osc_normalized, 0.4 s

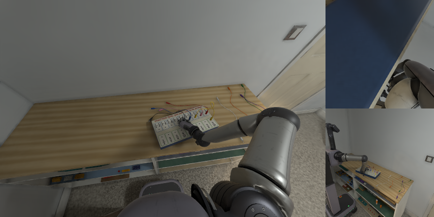R 491 -205 58, 89 -28 -35, 30 95 0, 1, tips 15 29 90, 16 47 91, 5 38 53, -8 37 47. Base. Head -8 52. Camera 123 -11 674, 61 -9 -79, -14 -99 0

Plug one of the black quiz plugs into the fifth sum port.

[-0.059, 0.037, 0.057, 0.000, 0.000, 0.000, 0.91, -0.024, -0.113, 0.048, -0.023, 0.112, 0.077, 0.000, 0.000, 0.000, 0.000, 0.000, 0.000, 0.000, 0.000, 0.000, 0.000, 0.000]
